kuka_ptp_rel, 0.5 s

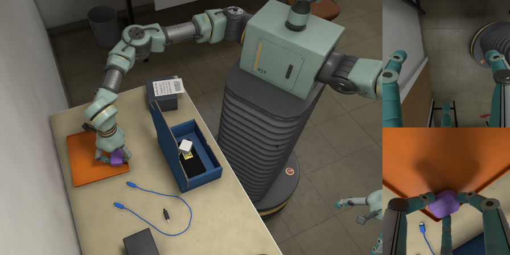R joints 98 33 -106 61 -109 100 14, 624 -294 33, 0 0 -100, -95 31 0, 45, tips 0 -31 146, 25 14 146, -27 16 146. L joints -21 116 17 106 -95 93 -95, 396 460 128, 0 0 -100, 0 -100 0, 142, tips 0 82 147, 71 -41 147, -71 -41 147. Torso joints 289. Base. Camera 928 240 978, -48 -34 -81, -59 80 1

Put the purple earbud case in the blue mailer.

R: PTP_REL {A1 9.27, A2 8.13, A3 -1.76, A4 10.57, A5 -0.26, A6 7.08, A7 0.14}
R: GRIP(30.3)
L: PTP_REL {A1 0.05, A2 -0.01, A3 -0.01, A4 0.05, A5 -0.02, A6 0.02, A7 0.03}
